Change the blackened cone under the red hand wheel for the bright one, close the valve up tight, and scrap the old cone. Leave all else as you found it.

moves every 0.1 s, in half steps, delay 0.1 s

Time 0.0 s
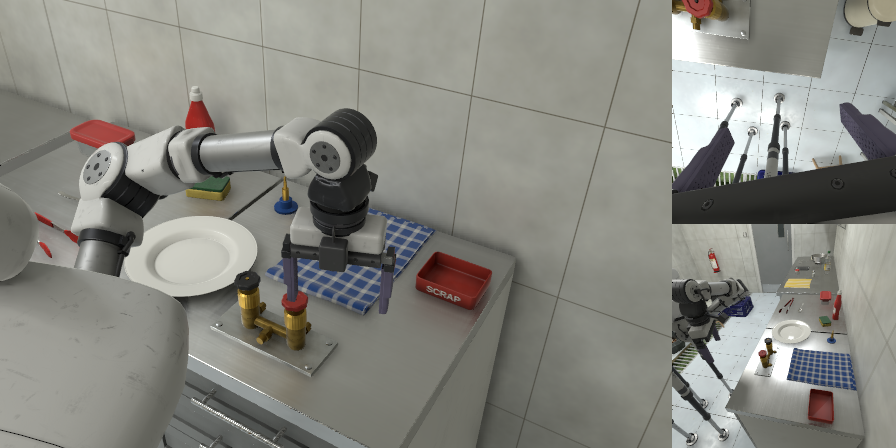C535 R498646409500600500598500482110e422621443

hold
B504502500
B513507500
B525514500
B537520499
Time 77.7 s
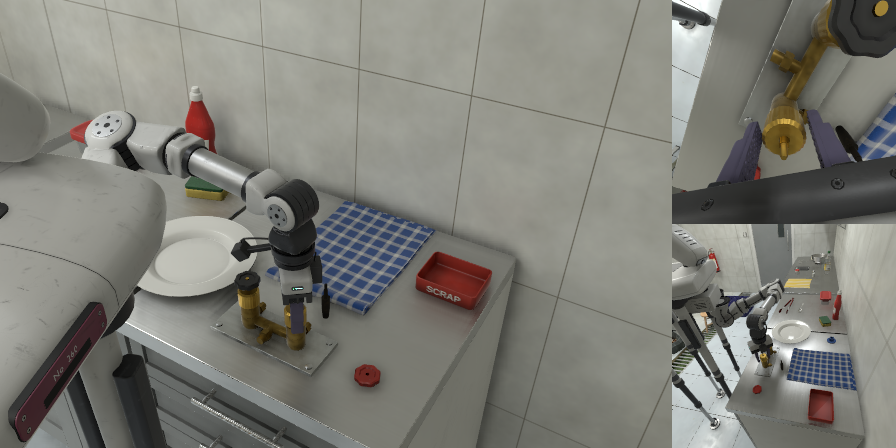C535 R481696454500600500474500597047e403636499

R500500500500388500500e500500500
R500500500500388500500e502506501
R500500500500388500500e501492496
R500500500500388500500e500502500
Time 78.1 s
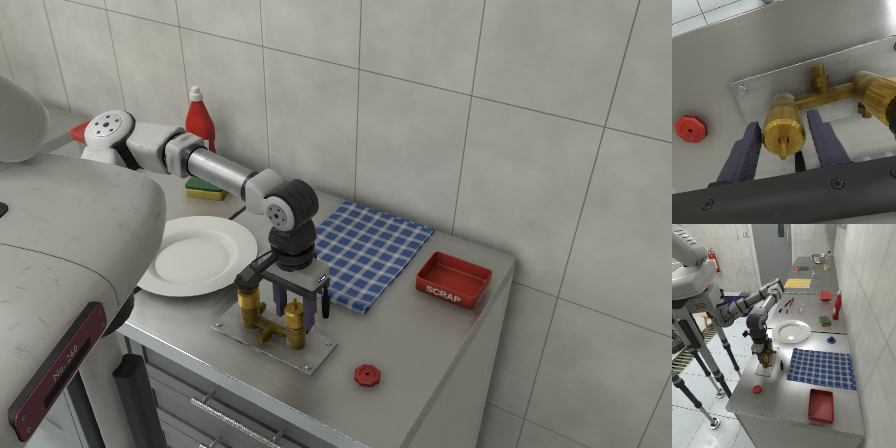C535 R481696454500600500412500547047e403636499

R500500500500396500460e501498498
R500500500500428500460
R500500500500462500460
R500500500500486500500
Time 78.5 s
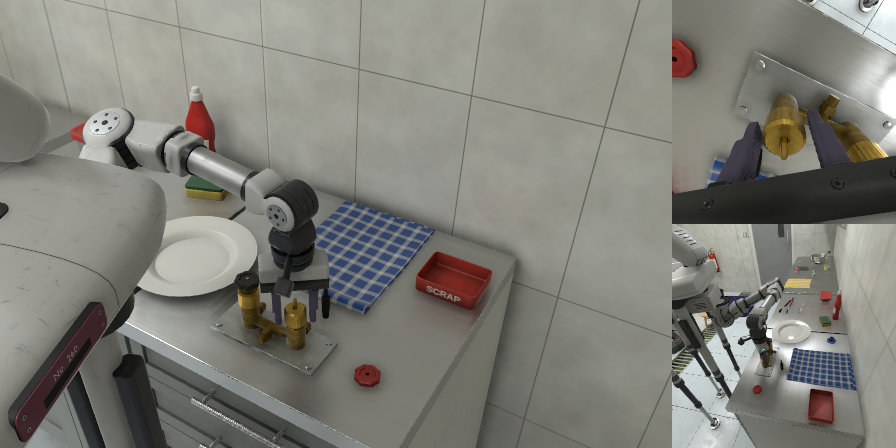C535 R481696454500600500401500485047e403634498

R500500500499496502460
R500500500500500500490
R499500502500500500490
R499500502500500500490
hold
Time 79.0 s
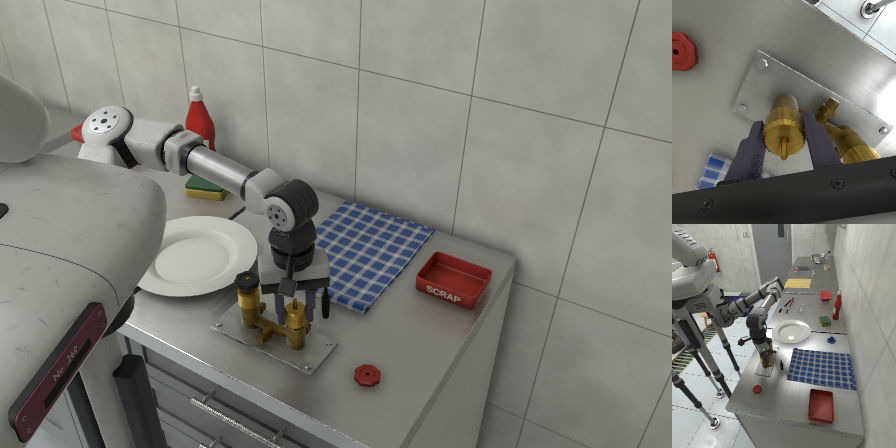C535 R481696453500600500402500482037e402633498

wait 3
R500500500500528500500
R499500502500558500500
R499500502500584500500e508538512
R499500502500600500500
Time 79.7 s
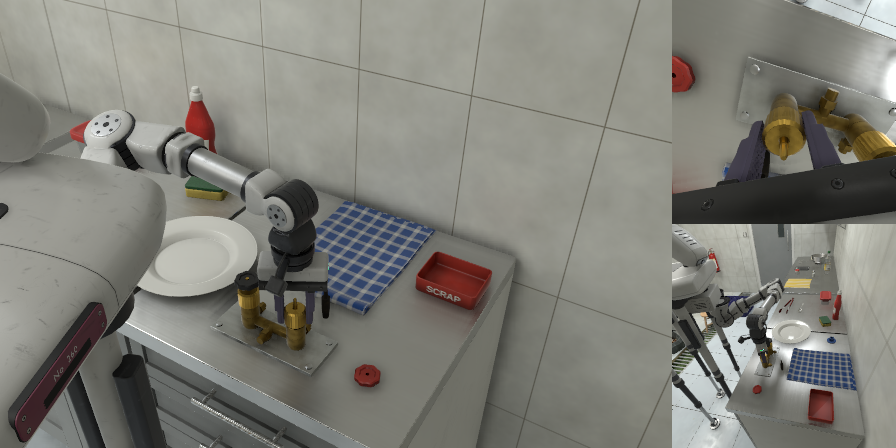C535 R481696453500600500400500509037e403635499

R499500502500610500500
R500500500500612500500
R500500500500612500500e511542509
R500500500500612500500
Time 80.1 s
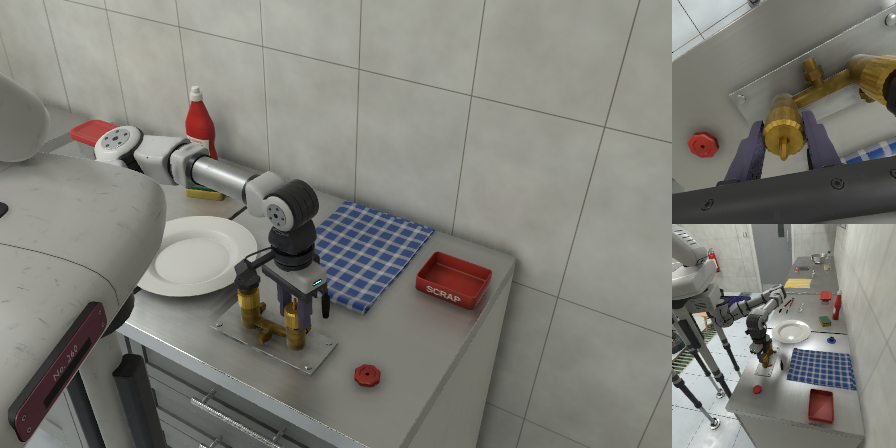C535 R481696453500600500438500578037e405644501

R500500500500612500500
R500500500500612500500e506516502
R500500500501610498500e500502500
R500500500501610498500
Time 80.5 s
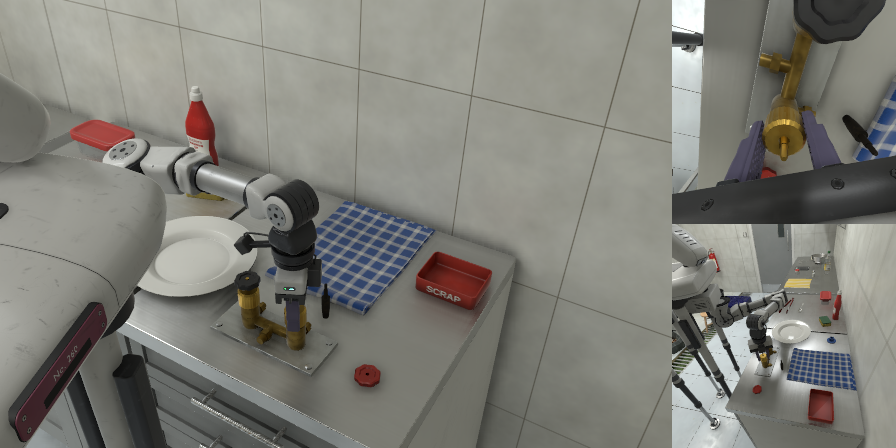C535 R480696454500600500516500599037e406651503

R500500500500612500500e497494500
R500500500500612500500
R500500500500612500500e499504502
R500500500498612499500e497492497
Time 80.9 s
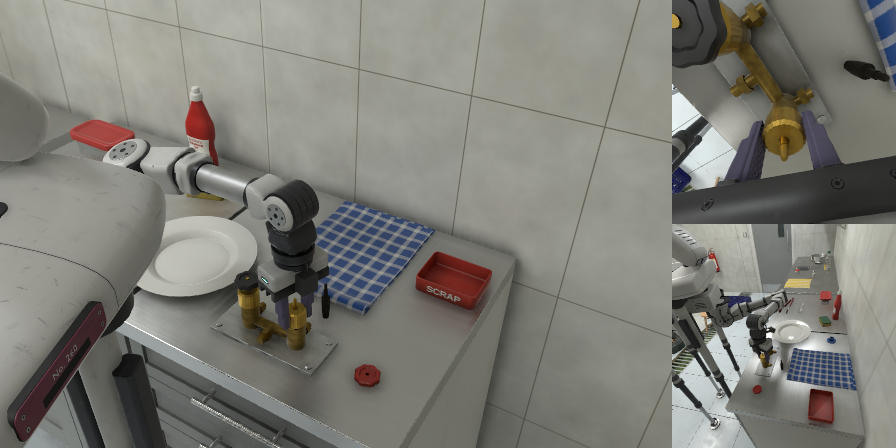C535 R481696454500600500583500556037e407651503

R500500500498612499500
R500500500500612500500e500510503
R500500500500612500500e497496500
R498500499500612500500
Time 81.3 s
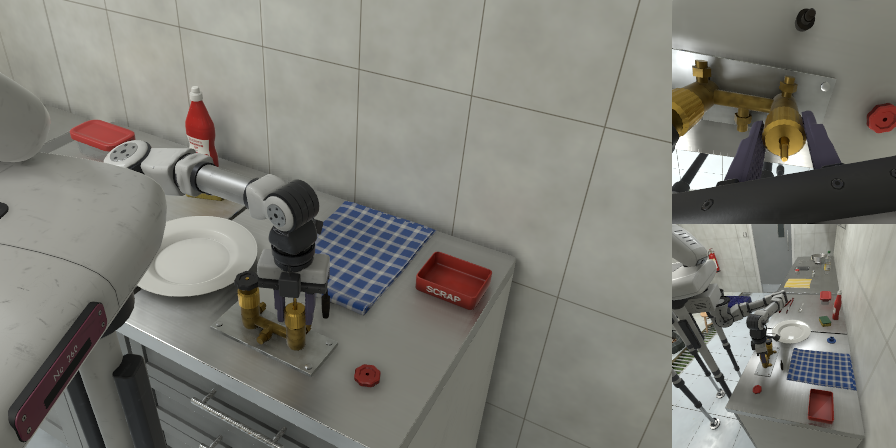C535 R481696454500600500597500476037e407652503

R498500499500612500500e496500502
R498500499498612499500e496494499
R498500499498610499500
R498500499498610499500e498498499
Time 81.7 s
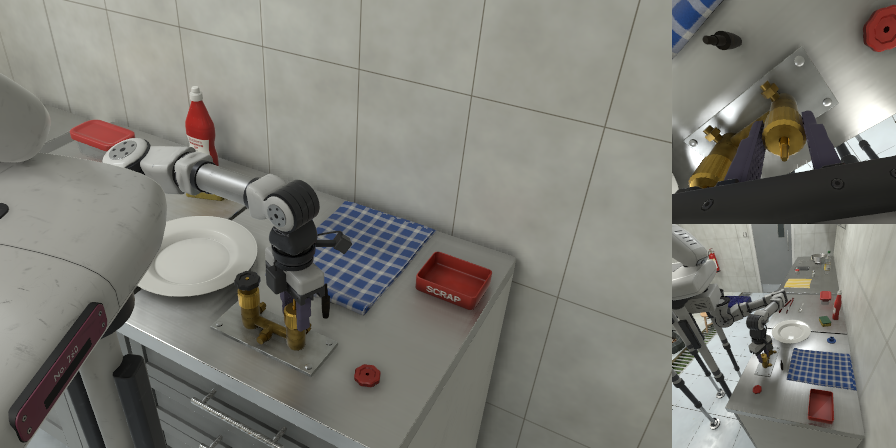C535 R481696454500600500548500413037e406651503

R498500499498612499500e496494499
R498500499498604499510
R497500500500564500500
R497500500500518500500
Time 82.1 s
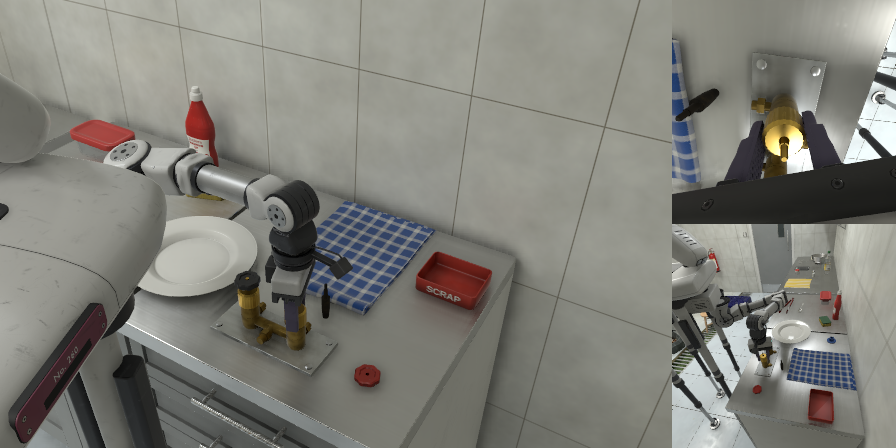C535 R481697454500600500475500403037e407652503

R497500500498484499500
R499500502498460499500
R500500500500430500500
R501500498500404500500
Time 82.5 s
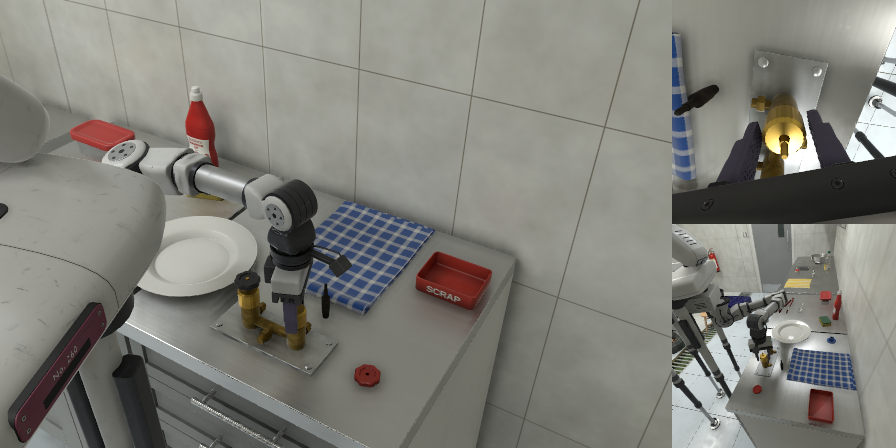C535 R480697454500600500492500400047e406652503

R500500500500392500500
R500498500499388502500
R500498500499388502500
R500500500500388500500
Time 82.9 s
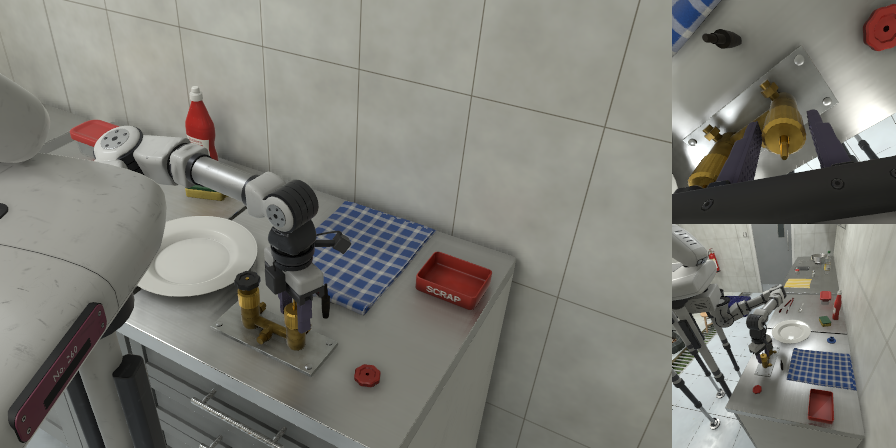C535 R481696454500600500565500424047e404644501

R500500500500388500500
R500500500500388500500e492468491
R500500500500390500500e498494499
R500500500500390500500
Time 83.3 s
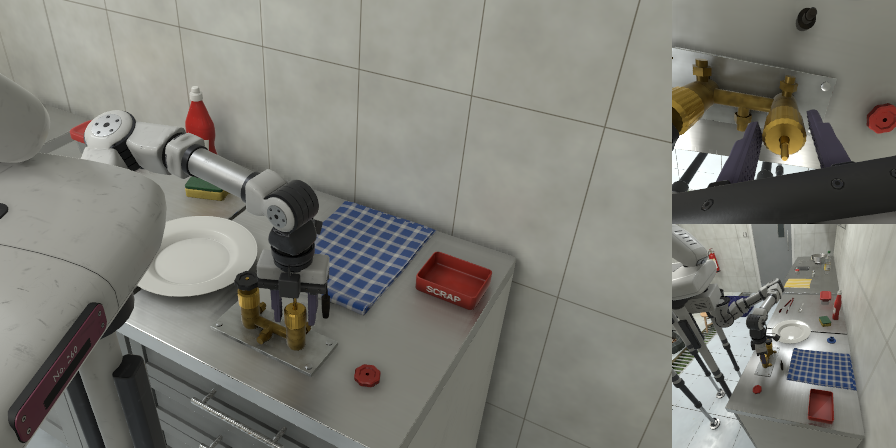C535 R480696454500600500600500497047e403636499

R500500500500388500500e502504501
R500500500500388500500e499502502
R500500500498388499500e500512503
R500500500500388500500e498498499
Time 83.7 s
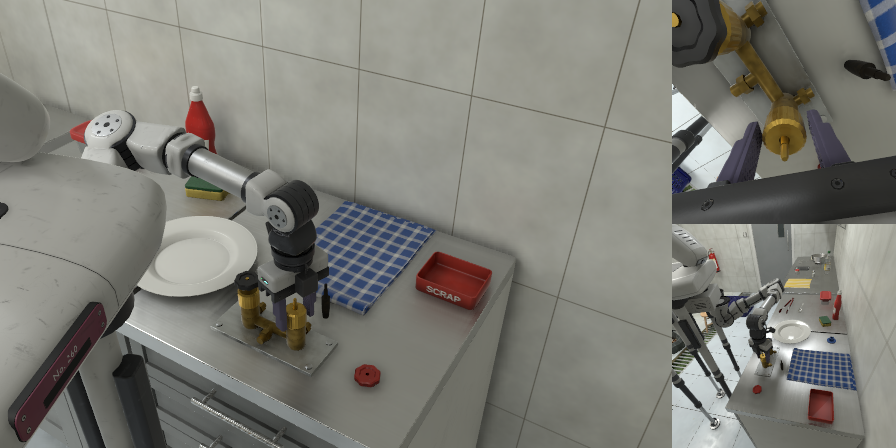C535 R481697454500600500570500571047e403636499

R500500500500390500500e500500500
R500500500500390500500e500498500
R500500500500388500500e502506501
R500500500500388500500e500502500
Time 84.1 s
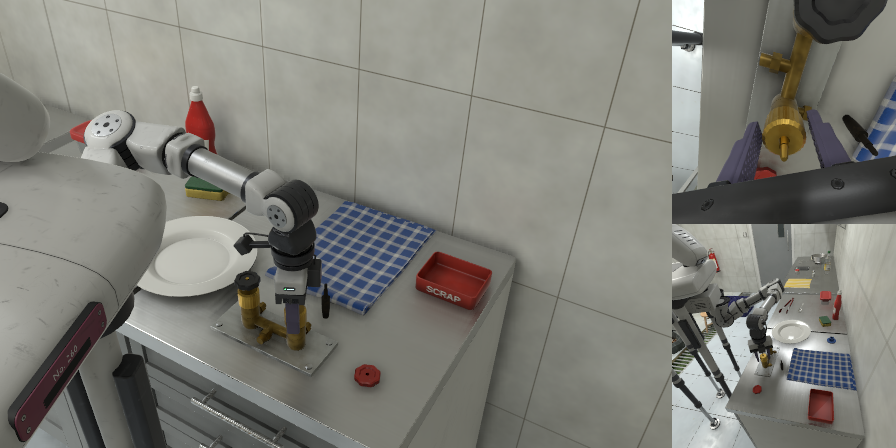C535 R480696454500600500495500600047e403636499

R501500498500388500500e498494499
R500500500500388500500e500498500
R500500500500390500500e500492497
R500500500500390500500e500500500
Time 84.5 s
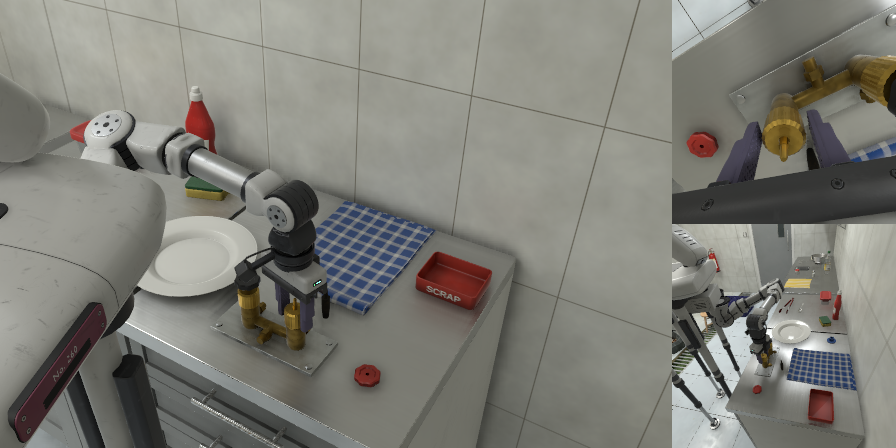C535 R481696454500600500423500564047e403636499

R500500500500388500500e498498499
R500500500500394500460e502512504
R500500500500426500460e503514505
R500500500499462502460
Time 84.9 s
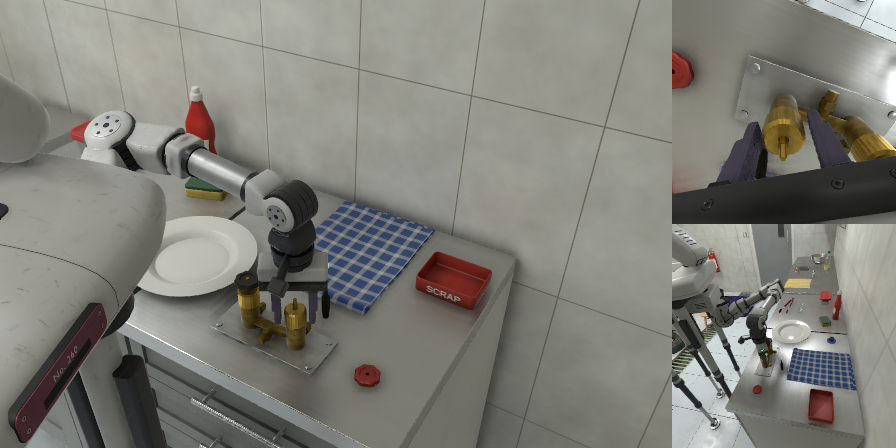C535 R481696454500600500400500492047e403636499

hold
R500500500500496500460
R500500500500500500490
R500500500500500500490
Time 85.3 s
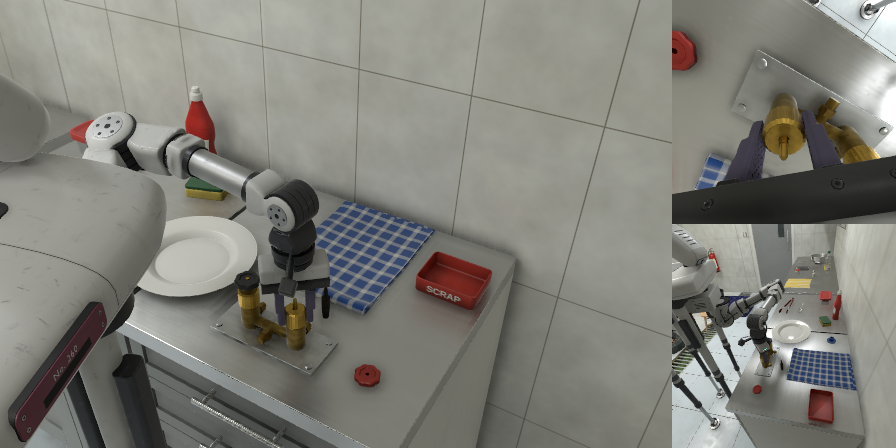C535 R481696454500600500402500481037e403636499

R500500500500500500490
hold
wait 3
R500500500500528500500
R500500500500558500500
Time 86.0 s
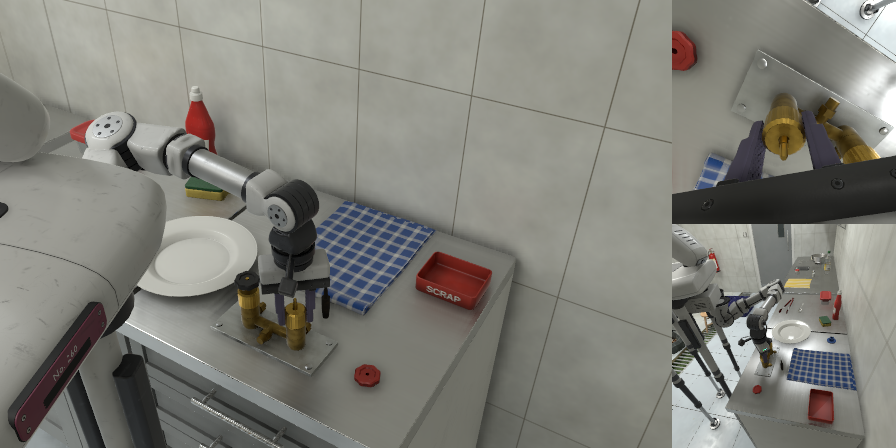C535 R481696454500600500401500483037e403636499

R500500500501584498500
R500500500501602498500e505542512
R500500500500610500500
R500500500500610500500
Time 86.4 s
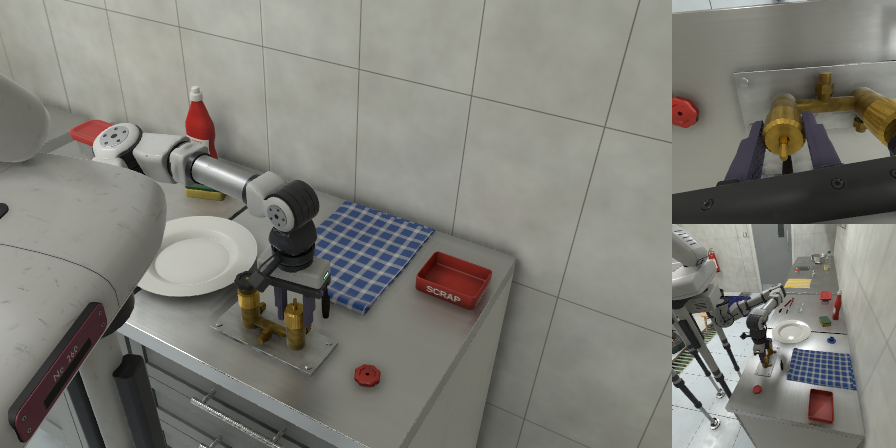C535 R481697454500600500412500547037e404643501

R500500500498610499500
R500500500498612499500
R500500500498612499500e503518503
R500500500498612499500e500504500
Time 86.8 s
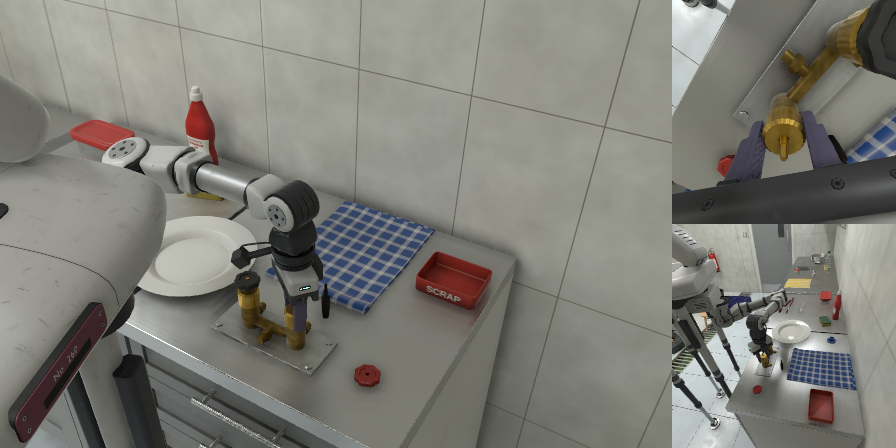C535 R481697454500600500475500597037e406650502

R500500500498612499500
R500500500498612499500e494498500
R500500500498612499500
R500500500500610500500
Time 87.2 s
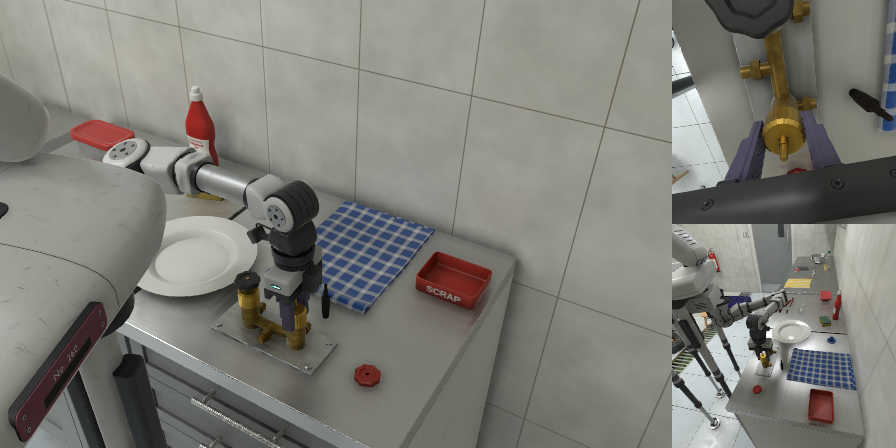C535 R481697454500600500554500584037e407651503

R500500500500610500500e497496500
R500500500500612500500
R500500500500612500500e500502500
R499500502500612500500e496492499
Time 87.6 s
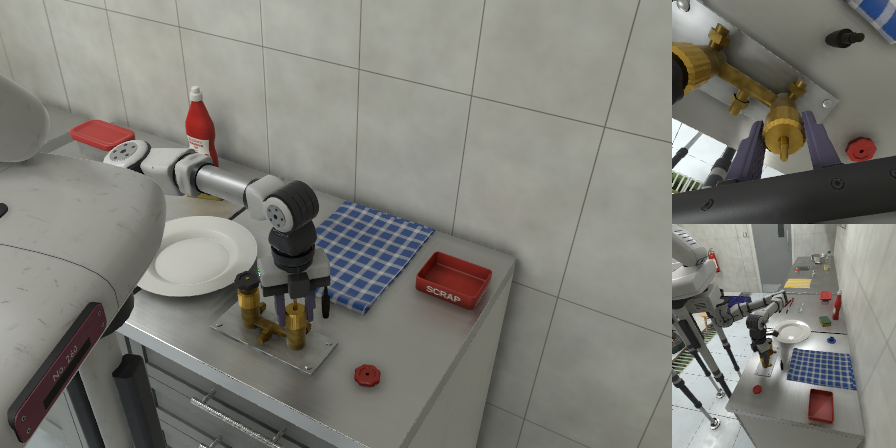C535 R481697454500600500598500517037e407652503

R500500500500612500500
R500500500500612500500e497496500
R500500500500612500500e494490500
R500500500500612500500
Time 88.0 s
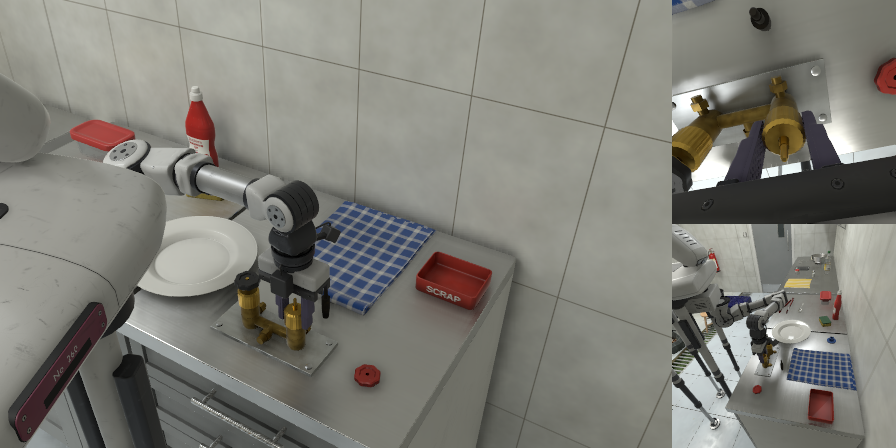C535 R481697454500600500579500439037e407652503

R500500500500612500500e497506503
R500500500500610500500e497496500
R500500500500610500500
R500500500500604500510
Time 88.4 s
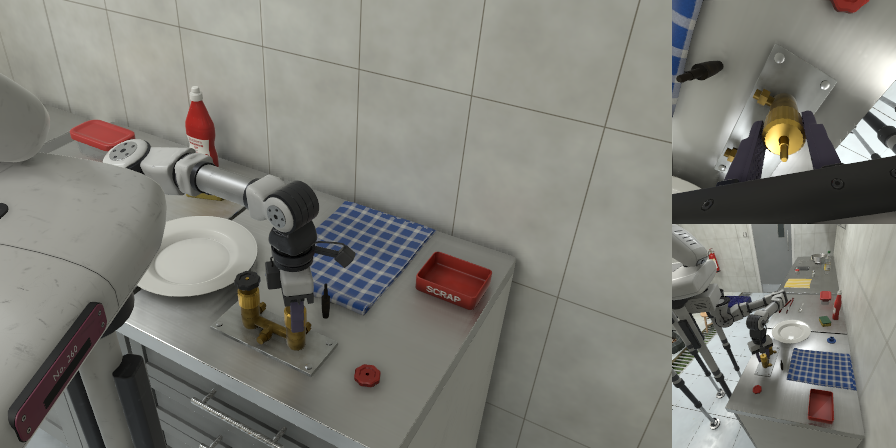C535 R481697454500600500510500400037e407651503

R500500500500564500500
R500500500500518500500
R500500500498484499500
R500500500500462500500
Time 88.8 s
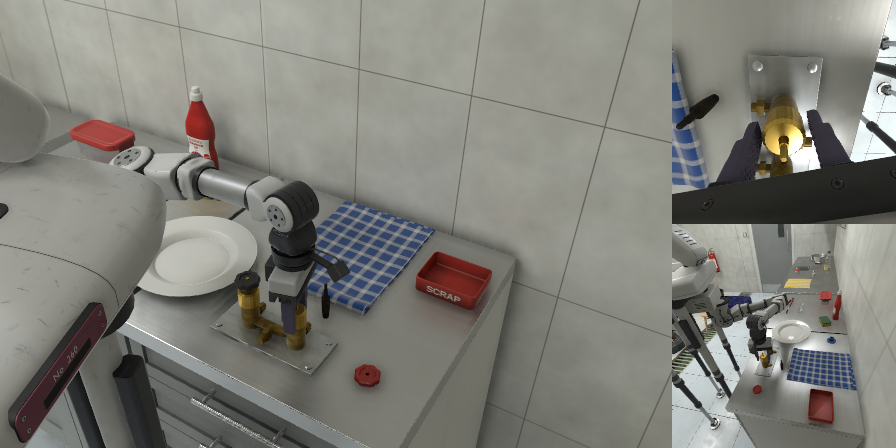C535 R481697454500600500474500404047e408655503

R500500500500432500500
R500500500500406500500
R500500500500394500500
R500500500500392500500
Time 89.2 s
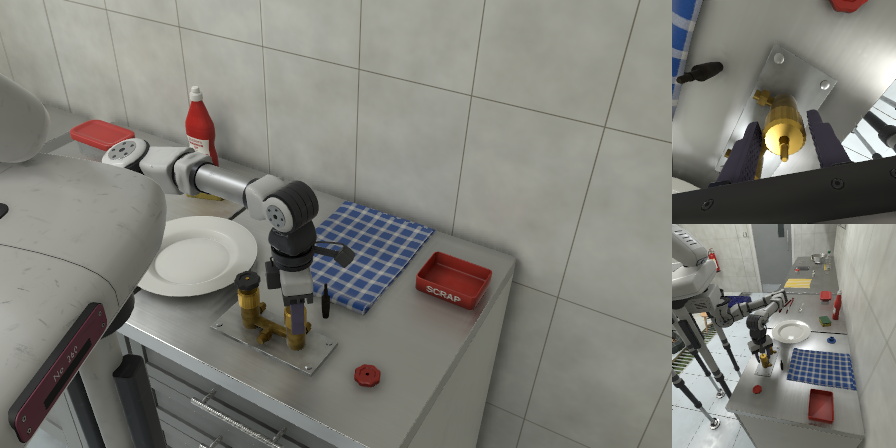C535 R481697454500600500528500404047e406651503

R500498500500390500500
R498498499500390500500
R500500500500392500500
R500500500498392499500
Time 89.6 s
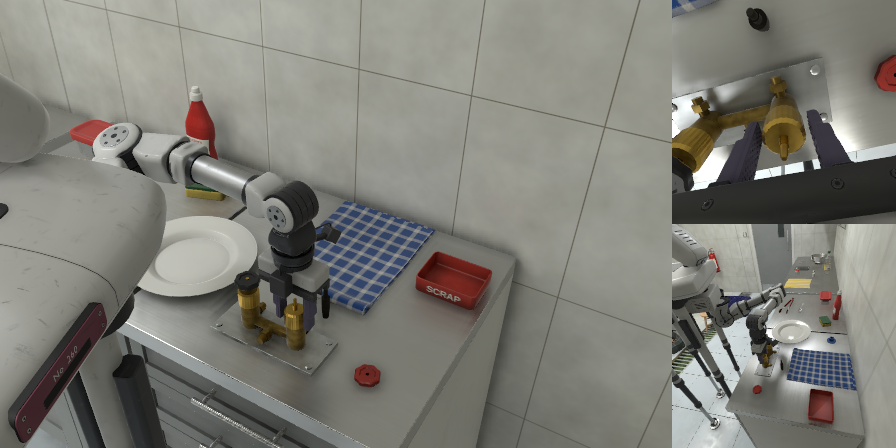C535 R480697453500600501589500454047e404642501

R500500500498392499500
R500500500500392500500e498486496
R500500500499392502500
R500500500498390499500e498500499
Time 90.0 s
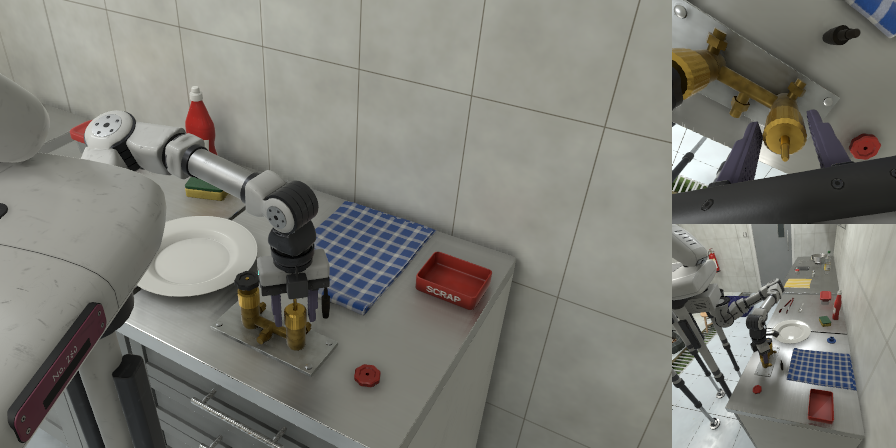C535 R480697453500600500595500532047e403636499

R500500500500390500500e499504502
R500500500500392500500e502510504
R500500500500392500500e502504501
R500500500500392500500e498494499
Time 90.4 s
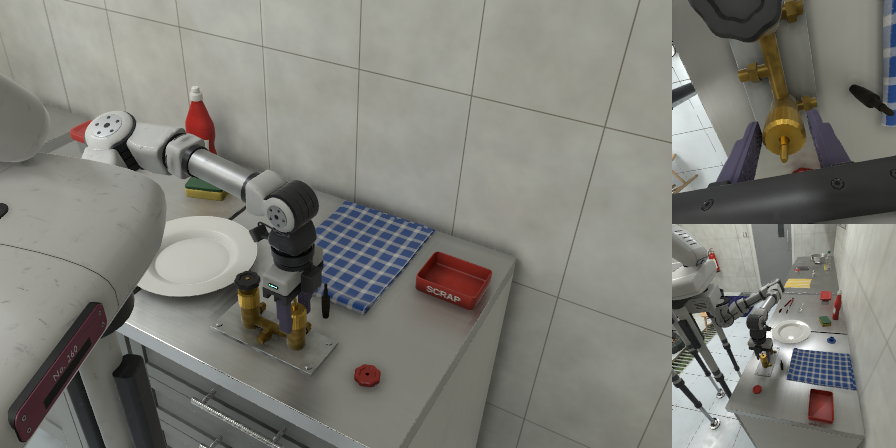C535 R481697454500600500542500591047e403636499

R500500500500392500500e500500500
R500500500500392500500e501492496
R500500500500392500500e499504502
R500498500500390500500e498496499
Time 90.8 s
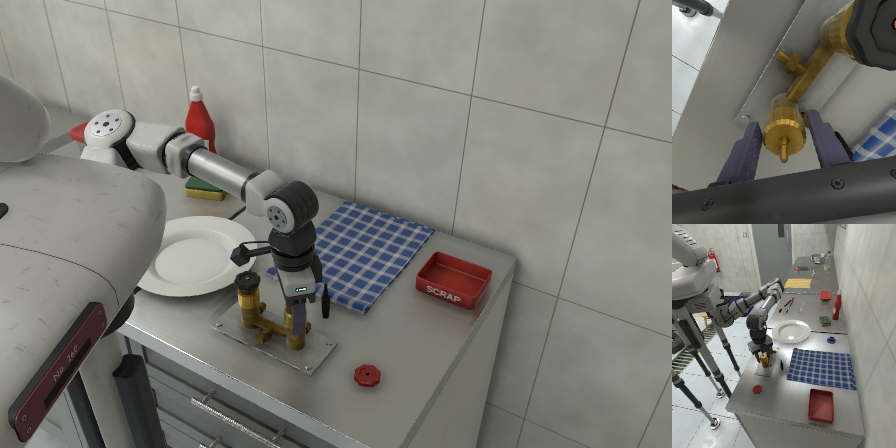C535 R481697454500600500464500593047e403635499

R500500500500390500500e500500500
R500500500500392500500e500500500
R500500500500392500500e500508503
R500500500500392500500e502504501
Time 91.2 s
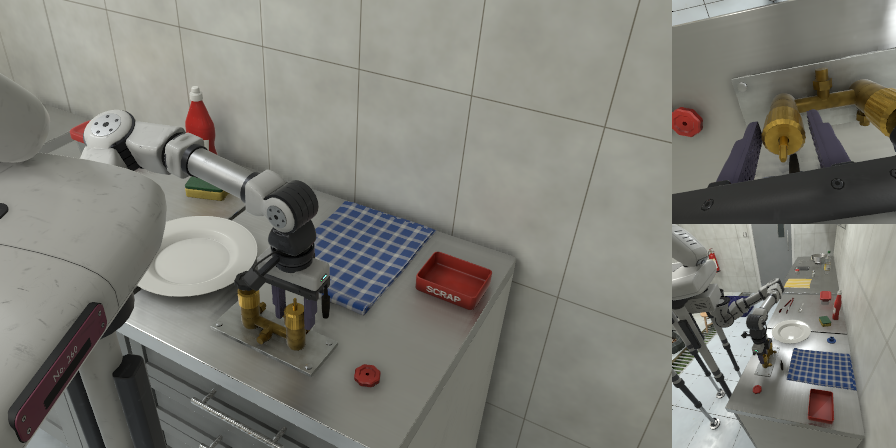C535 R481697454500600500408500539047e403635499

R500500500500392500500
R500500500500398500460e498480493
R500500500500428500460
R500502500500462500460
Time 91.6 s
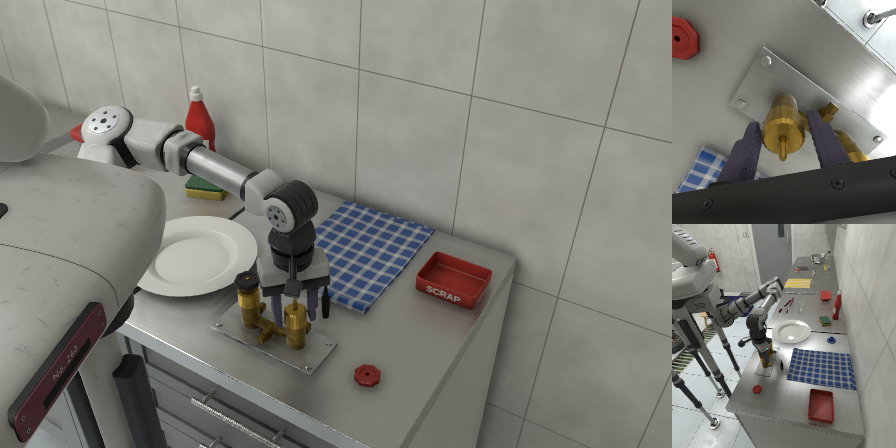C535 R480697454500600500406500465047e402633498

R500500500500486500500
R500500500500496500462
hold
hold
hold
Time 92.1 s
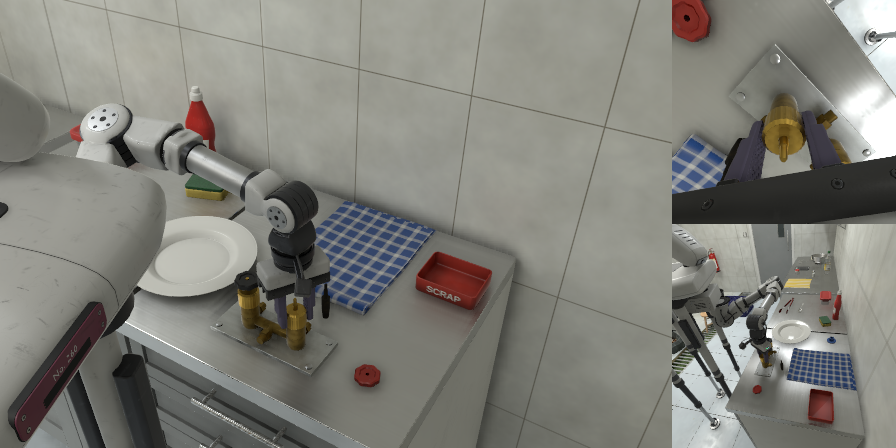C535 R481697454500600500411500455037e402632498

hold
R500500500500528500500e502520507
R500500500500558500500
R500500500500580500500
R500500500500592500500
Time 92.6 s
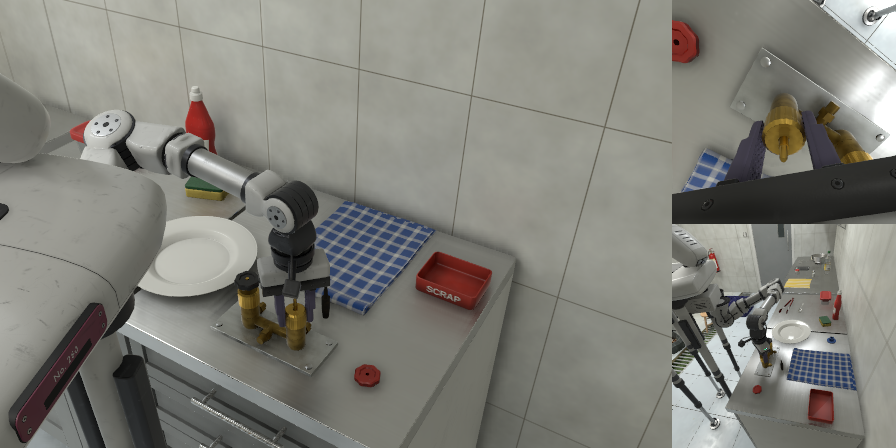C535 R481697454500600500402500481037e403635499

R500500500500598500500
R500500500500598500500e509540511
R500500500500598500500
R500500500500600500500
